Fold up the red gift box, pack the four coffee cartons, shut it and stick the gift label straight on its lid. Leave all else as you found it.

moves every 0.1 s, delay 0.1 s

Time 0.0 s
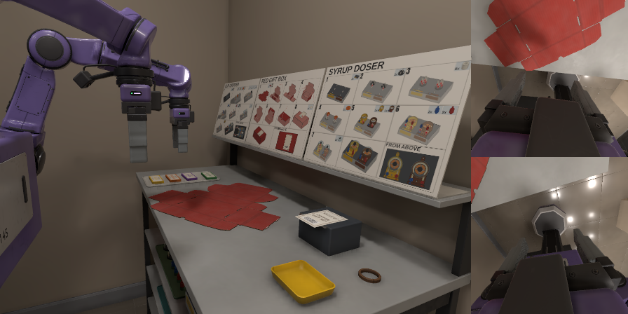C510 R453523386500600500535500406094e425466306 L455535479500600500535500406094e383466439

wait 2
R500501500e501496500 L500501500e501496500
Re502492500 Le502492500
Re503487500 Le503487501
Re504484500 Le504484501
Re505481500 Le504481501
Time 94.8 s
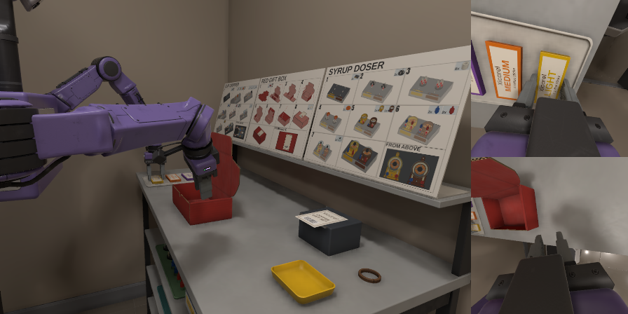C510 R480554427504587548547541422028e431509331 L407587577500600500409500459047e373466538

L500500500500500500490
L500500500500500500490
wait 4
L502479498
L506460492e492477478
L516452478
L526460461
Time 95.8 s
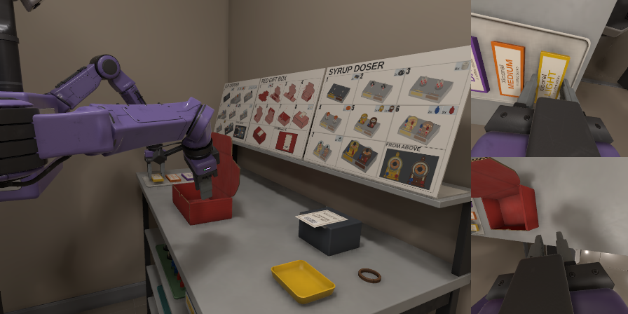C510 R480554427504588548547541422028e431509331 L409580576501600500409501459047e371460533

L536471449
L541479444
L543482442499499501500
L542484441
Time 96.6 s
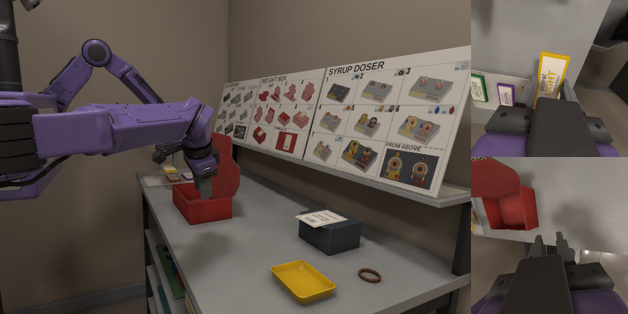C510 R480554427504588548547541422028e431509331 L433565542500600500409500458047e379455507

L540497437e512507476
L539499436e511508486
L539500436e512510495
Re500504500 L539500437e514513501
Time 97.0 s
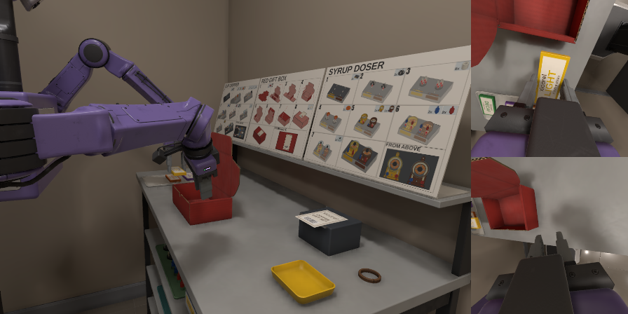C510 R480554427504588548547541422028e431509331 L446564521499600500409499458047e383458501

L540501437e517517503
L540502438e520522503
L541503438500499499500e524527502
L539507441e526532500
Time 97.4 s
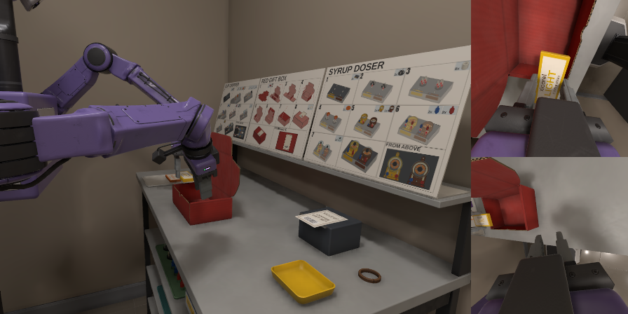C510 R480554427504587548547541422028e431510331 L458564501499600500409499458047e389465501

L531520453e526535501
L522536468e525537502
L512550484e521537507
L505555494e519536509
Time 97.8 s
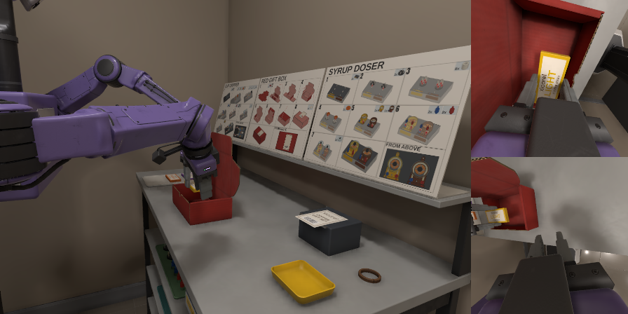C510 R480554427504587548547541422028e431510331 L468571486499600501410499457047e398476502

L501548499
L499535500
L499520501
hold
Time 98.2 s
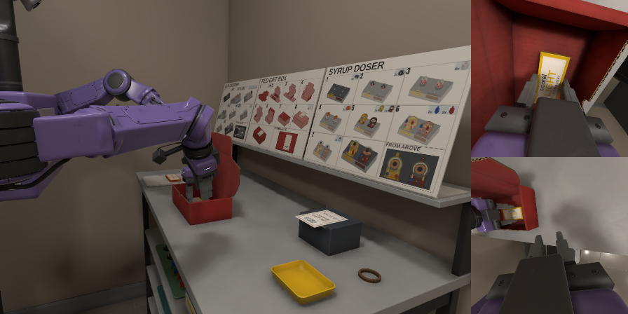C510 R480554427504588548547541422028e431510331 L469586485500600500410500457047e401484503

L499503501
hold
hold
L500500500
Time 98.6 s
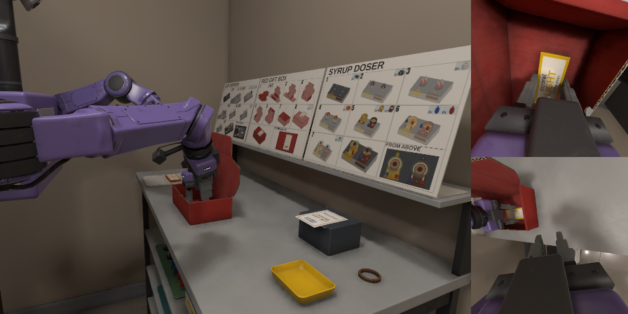C510 R480554427504587548547541422028e431510331 L468587485500600500410500457047e402485503

L500500500500500500517
hold
hold
hold
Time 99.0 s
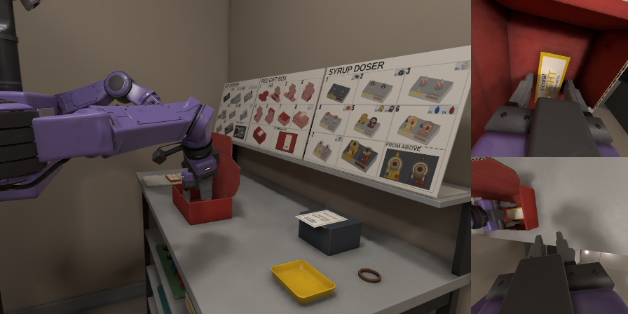C510 R480554427504587548547541422028e431510331 L469587485500600500410500457064e402485503

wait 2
L500488500
L500468500
L498448502
L495437506
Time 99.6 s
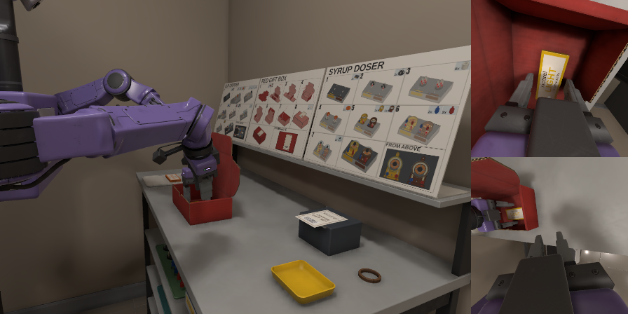C510 R480554427504587548547541422028e431510331 L469580486500600500410500457064e400480504

L487443518
L476460535
L466478550
L461490559
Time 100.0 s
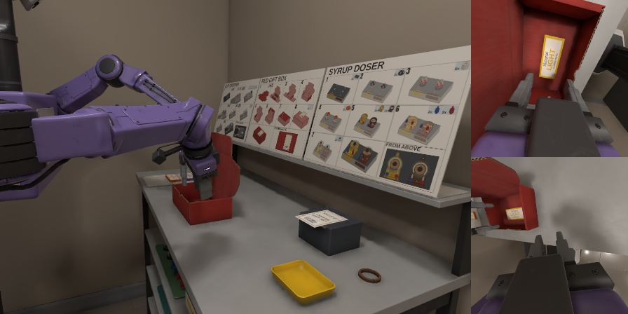C510 R480554427504587548547541422028e431510331 L463565494501600500410501457064e391468510

L459496562
L459499563
L460500564
L462500565
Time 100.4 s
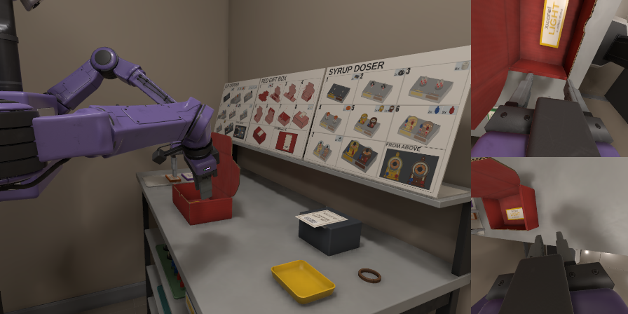C510 R480554427504587548547541422028e431510331 L450564514501600500410501457064e381461522

L464501567
L465502568
L468504569
L471505569
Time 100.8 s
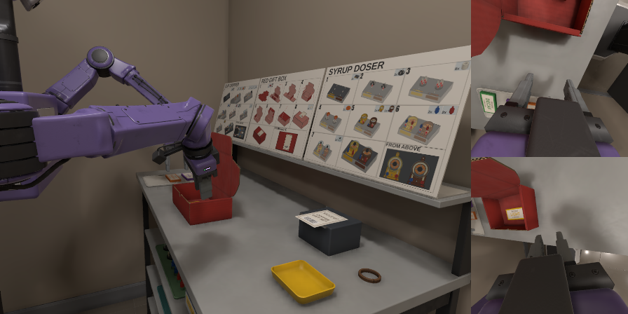C510 R480554427504587548547541422028e431510331 L440564536500600500410500457064e371460534

L475507571500501500500
L478508572
L480510572
L481510572
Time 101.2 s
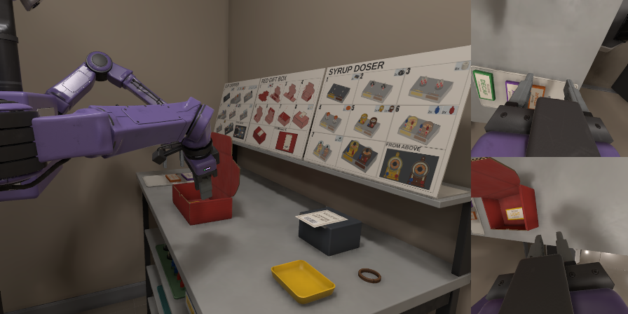C510 R480554427504587548547541422028e431510331 L432566558501600499409500458064e364464544

L481510572e486524529
L481510572e487526528
L484509560e490523522
L489506539
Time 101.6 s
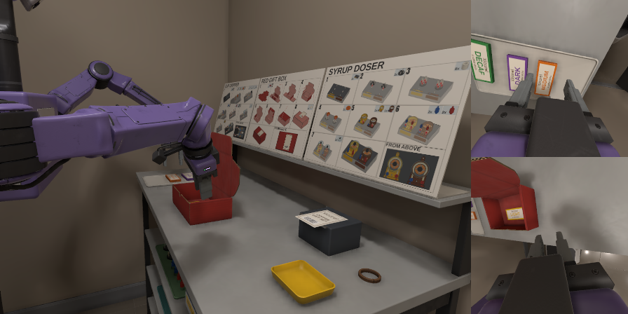C510 R480554427504587548547541422028e431510331 L427569581500600499409500458064e360472554

hold
hold
hold
hold
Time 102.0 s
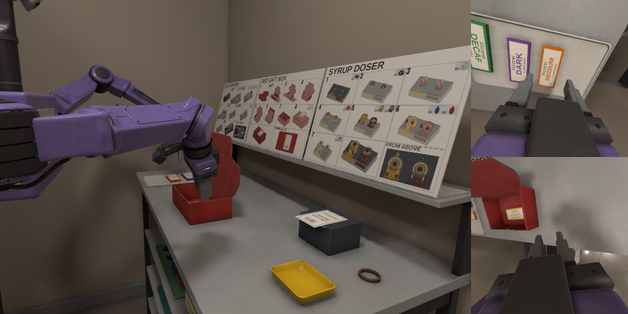C510 R480554427504587548547541422028e431510331 L425570585500600499409500458064e359474555

hold
hold
L501515501
L501529501
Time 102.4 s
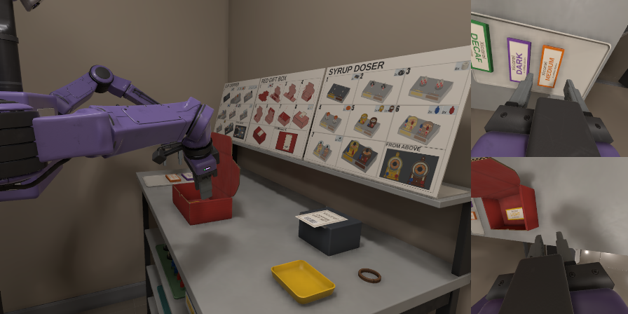C510 R480554427504587548547541422028e431510331 L425571586500600500409500458064e359474555

L500540501500500501500
L500539501
L500533500
L500525500
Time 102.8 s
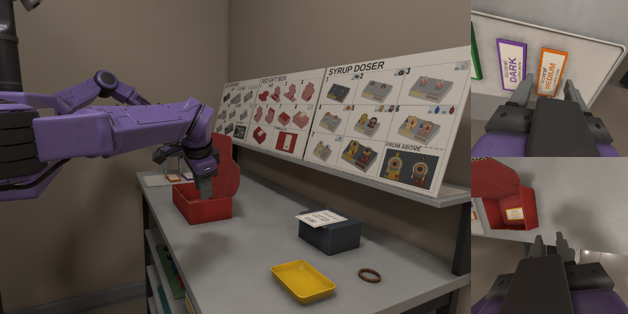C510 R480554427504588548547541422028e431510331 L426583586499600499409499458064e364480556

L500515499
hold
hold
hold
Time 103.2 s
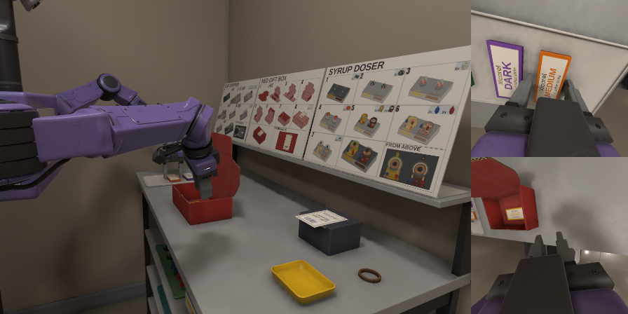C510 R480554427504587548547541422028e431510331 L426587586500600500409499458064e365482557

hold
L499500500501500500460
L500500500501500500460
L500500500500500500460
L500500500500500500490
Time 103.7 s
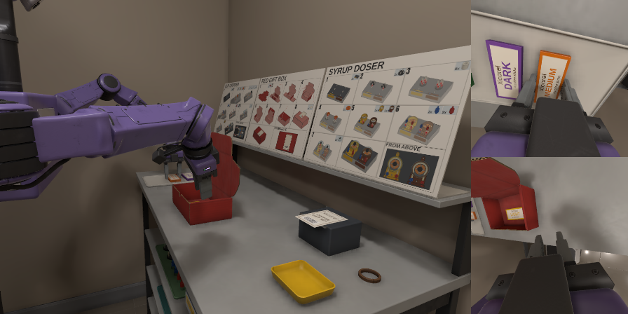C510 R480554427504587548547541422028e431510331 L426587586500600500409500458050e365482557

L500500500500500500490
L500500500500500500490
hold
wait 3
L501480497
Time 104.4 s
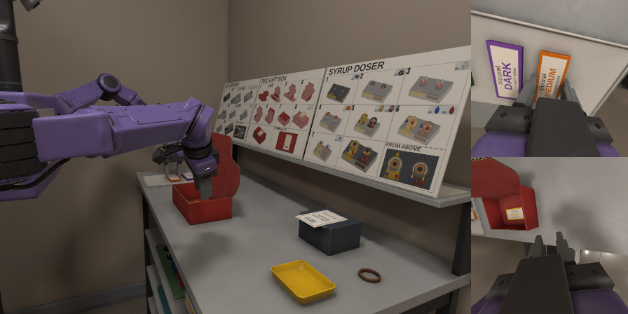C510 R480554427504587548547541422028e431510331 L426587586499600500409499458050e365482557

L502461491
L507453474
L510460456
L514471441
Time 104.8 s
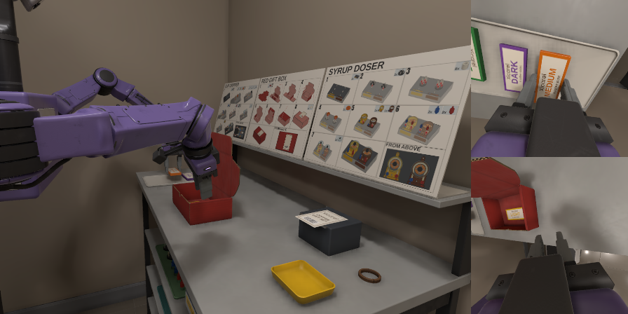C510 R480554427504588548547541422028e431510331 L427575579500600500409500458050e362473553

L516478435
L517481432e509477474
L518483431
L518484431
